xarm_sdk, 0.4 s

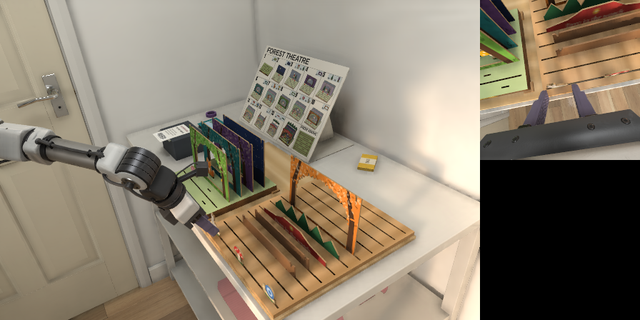R 620 107 60, 51 0 -86, 1 -100 0, 43. Base. Camera 408 -507 591, 39 77 -50, 86 -50 -9
arm.set_servo_cartesian([619.6, 107.0, 59.9, 179.8, -30.6, 0.6])
arm.set_gripper_position(332)
base.move(0.0, 0.0, 0.0)

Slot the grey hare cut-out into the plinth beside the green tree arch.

arm.set_servo_cartesian([630.8, 106.3, 40.3, 179.8, -30.6, 0.6])
base.move(0.1, 0.2, 0.0)
